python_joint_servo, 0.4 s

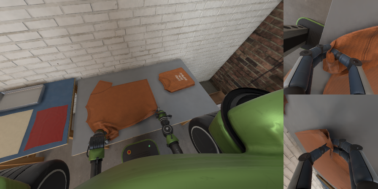R joints -1 -43 119 -101 -8 -70, 366 -231 50, 61 0 -79, -78 18 -60, 0, tips 0 -8 143, 12 10 145, -12 8 144. L joints -5 -40 130 -16 -58 -154, 262 231 32, -7 0 -100, 95 30 -7, 0, tips 0 7 143, 12 -7 145, -12 -9 145. Torso joints 664. Base. Head -15 58. Camera 96 -18 855, 51 -14 -85, -26 -97 0
right.servo_j([-0.018, -0.748, 2.069, -1.771, -0.133, -1.222])
right.gripper.move(0.000)
right.move_thumb(0.000, -0.008, 0.143)
right.move_index(0.012, 0.010, 0.145)
right.move_middle(-0.012, 0.008, 0.144)
left.servo_j([-0.082, -0.696, 2.275, -0.282, -1.009, -2.684])
left.gripper.move(0.000)
left.move_thumb(0.000, 0.007, 0.143)
left.move_index(0.012, -0.007, 0.145)
left.move_middle(-0.012, -0.009, 0.145)
torso.move(0.664)
base.move(0.000, 0.000, 0.000)
head.move(-0.260, 1.013)

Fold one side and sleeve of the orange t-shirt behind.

right.servo_j([-0.045, -0.711, 2.142, -0.767, -0.290, -2.191])
right.move_thumb(0.000, 0.001, 0.139)
right.move_index(0.012, 0.002, 0.142)
right.move_middle(-0.012, 0.003, 0.142)
left.servo_j([-0.055, -0.670, 2.360, -0.263, -1.114, -2.722])
left.move_thumb(0.000, 0.000, 0.140)
left.move_index(0.012, -0.003, 0.142)
left.move_middle(-0.012, -0.001, 0.142)
